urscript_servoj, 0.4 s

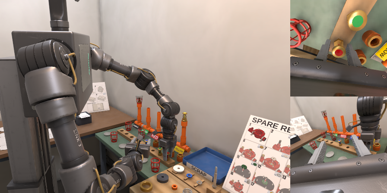R joints 15 19 -69 93 -3 11 -160, 369 111 185, 31 95 0, 95 -31 0, 66. L joints 68 16 -116 65 -53 -7 -86, 528 197 34, 0 0 -100, 73 68 0, 41. Torso joints 902. Base. Camera 268 -837 668, 12 96 -25, 99 -12 1
servoj([0.2595, 0.3384, -1.2105, 1.6292, -0.0489, 0.1857, -2.7909]) # right
rq_move(102) # right
servoj([1.1824, 0.2792, -2.0164, 1.1274, -0.9222, -0.1164, -1.4970]) # left
rq_move(160) # left
set_torso([0.902])
set_base([0.000, 0.000, 0.0000])

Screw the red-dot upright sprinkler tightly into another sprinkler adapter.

servoj([1.1819, 0.2800, -2.0170, 1.1339, -0.9204, -0.1286, -1.4926]) # left
rq_move(253) # left
set_base([0.000, 0.000, -0.0005])
